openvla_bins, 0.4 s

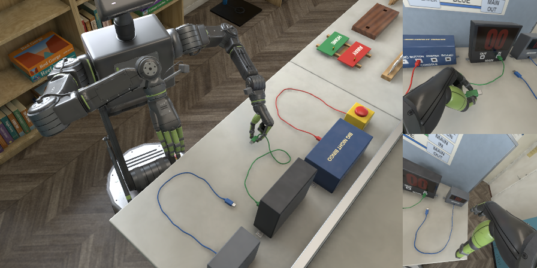R -88 5 1121, -1 61 79, 45 71 -54, 96, tips 15 -12 123, 21 106 124, 4 106 125, -13 107 122, -28 104 102. L 222 15 1514, -39 88 28, -80 -47 37, 5, tips 15 -33 124, 16 -60 125, 6 -45 63, -10 -43 56, -22 -42 51. Base. Camera 1279, 0 -61 -79

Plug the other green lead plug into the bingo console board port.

128 128 128 128 128 128 255 128 128 128 128 128 128 128 128 128 128 128 128 128 128 128 162 137 120 129 67 48 0 128 128 128 128 128 128 128 128 128 128 128 128 128 128 128 128 128 128
